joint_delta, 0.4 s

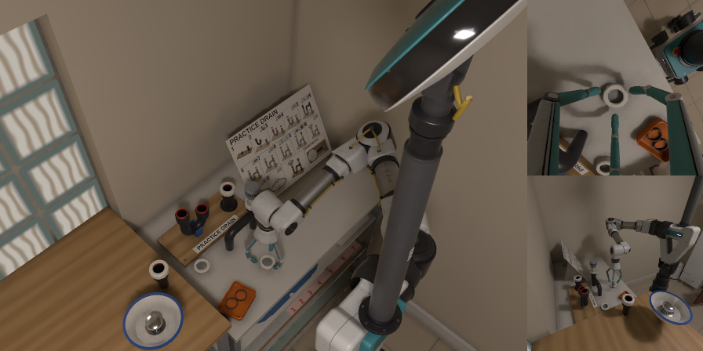R joints 94 47 -114 130 74 -72 -30, 449 -144 35, 0 0 -100, -42 91 0, 64, tips 0 -39 199, 33 19 200, -33 19 199. Torso joints 312. Base. Camera -142 495 1522, 44 -46 -77, -72 -69 0

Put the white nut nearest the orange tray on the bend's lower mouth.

R480492482486471519505501t500501500i500500500m500500500 B500500500
